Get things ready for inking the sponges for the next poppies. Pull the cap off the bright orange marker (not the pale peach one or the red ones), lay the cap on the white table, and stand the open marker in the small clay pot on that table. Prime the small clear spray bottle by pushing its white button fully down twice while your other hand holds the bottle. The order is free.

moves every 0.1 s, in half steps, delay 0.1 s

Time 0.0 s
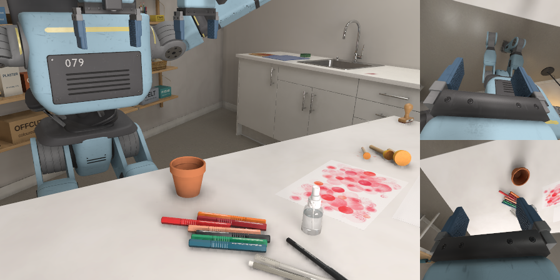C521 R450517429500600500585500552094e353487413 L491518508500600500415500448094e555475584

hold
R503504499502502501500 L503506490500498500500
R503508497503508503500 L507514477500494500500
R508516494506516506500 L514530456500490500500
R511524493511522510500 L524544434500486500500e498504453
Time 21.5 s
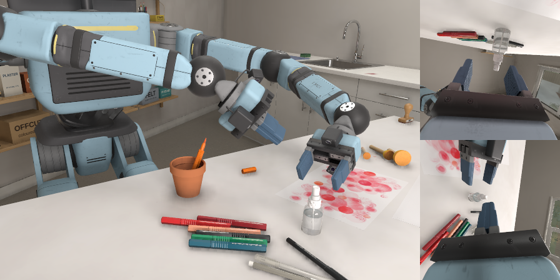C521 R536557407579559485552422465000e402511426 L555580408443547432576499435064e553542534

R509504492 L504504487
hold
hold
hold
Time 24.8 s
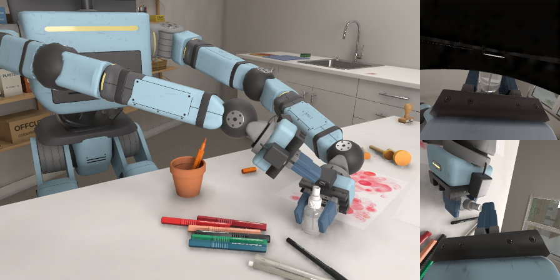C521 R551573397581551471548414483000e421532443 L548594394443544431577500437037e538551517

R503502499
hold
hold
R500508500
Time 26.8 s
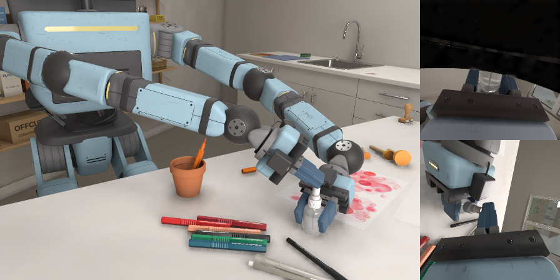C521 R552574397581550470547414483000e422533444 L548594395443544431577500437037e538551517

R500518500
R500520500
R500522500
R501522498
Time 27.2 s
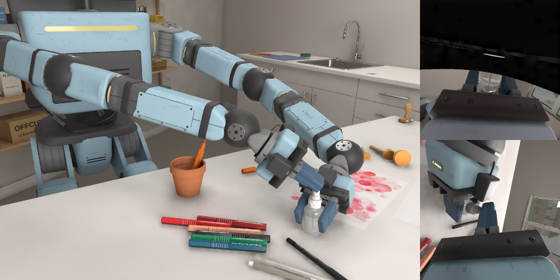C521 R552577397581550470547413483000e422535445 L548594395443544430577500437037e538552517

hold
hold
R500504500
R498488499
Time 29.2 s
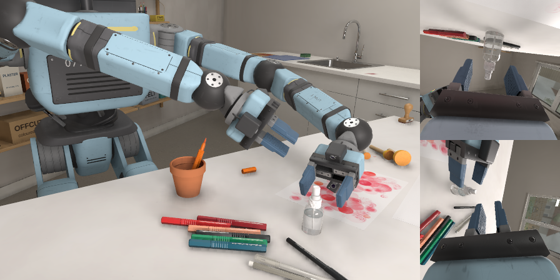C521 R538558402581550470547413483042e406505431 L556581404443544430578500437064e551543531

L519446525
L511464516
L506484506
hold
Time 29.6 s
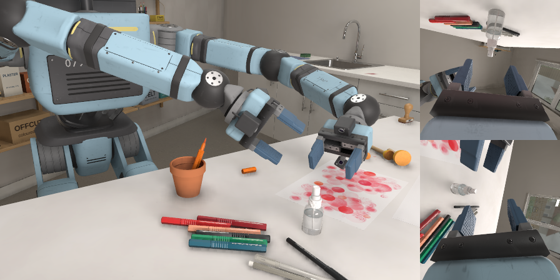C521 R538558402581550470548414483064e406505431 L560571409443544430578500437064e554539536

hold
hold
hold
R500500500 L500500500
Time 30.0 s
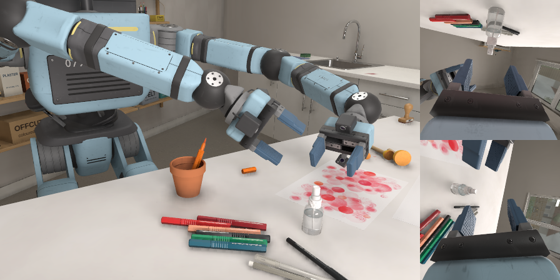C521 R538558402581551470548414483064e406505431 L560571409443544430577500437064e554539535

hold
hold
hold
hold
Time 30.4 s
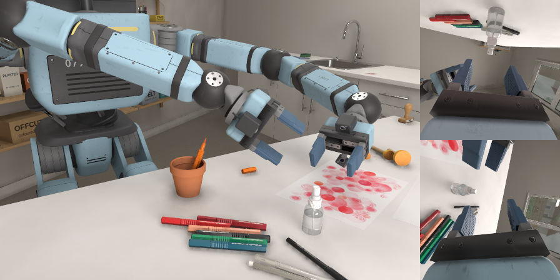C521 R538558402581551470548414483064e406505431 L560571409443544431577500437064e554539535

hold
hold
hold
hold
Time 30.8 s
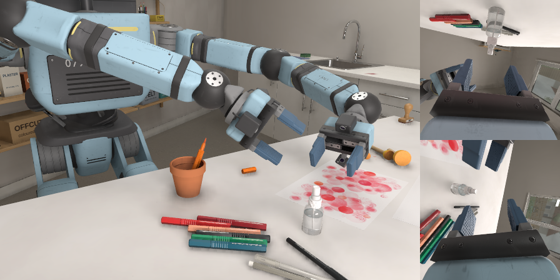C521 R538558402581551470548414483064e406505431 L560571409443544431577500437064e554539535

done
